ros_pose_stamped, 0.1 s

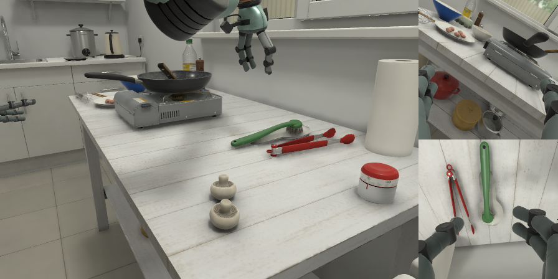R 565 -483 1017, 21 -16 -97, 72 69 4, 61, tips 0 -40 146, 12 38 147, -12 39 147. L 510 255 875, 88 -47 -7, -39 -81 44, 126, tips 0 75 145, 12 -74 147, -12 -74 147. Camera -236 -578 1093, 91 26 -33, 27 -96 -1
right_pose: {position: {x: 0.5651, y: -0.4834, z: 1.0172}, orientation: {x: 0.391, y: 0.911, z: -0.031, w: 0.126}}
right_gripper: {position: 0.0613}
right_thumb: {thumb_x: 0.0000, thumb_y: -0.0399, thumb_z: 0.1456}
right_index: {index_x: 0.0115, index_y: 0.0384, index_z: 0.1467}
right_middle: {middle_x: -0.0115, middle_y: 0.0387, middle_z: 0.1465}
left_pose: {position: {x: 0.5103, y: 0.2555, z: 0.8754}, orientation: {x: 0.731, y: -0.012, z: 0.608, w: 0.308}}
left_gripper: {position: 0.1261}
left_thumb: {thumb_x: 0.0000, thumb_y: 0.0752, thumb_z: 0.1454}
left_index: {index_x: 0.0115, index_y: -0.0741, index_z: 0.1465}
left_middle: {middle_x: -0.0115, middle_y: -0.0741, middle_z: 0.1465}

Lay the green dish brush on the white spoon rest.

finished: true
